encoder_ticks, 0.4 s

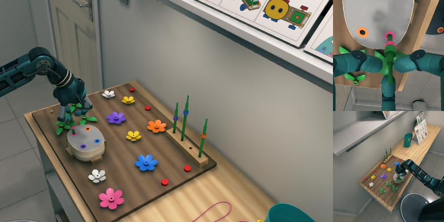R joints 5 -11 120 -3 -72 -161, 375 -9 955, 0 15 -99, -94 35 5, 18, tips 0 -17 136, 15 9 136, -15 9 135. Torso joints 840. Base. Camera 119 -850 1634, 49 62 -61, 82 -58 7
2104,1926,3414,2010,1230,213,18,0,-17,136,15,9,136,-15,9,135,840,0,0,2048

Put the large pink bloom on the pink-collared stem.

2106,1950,3497,2014,1122,204,20,0,-18,136,16,9,136,-16,10,136,840,0,0,2048
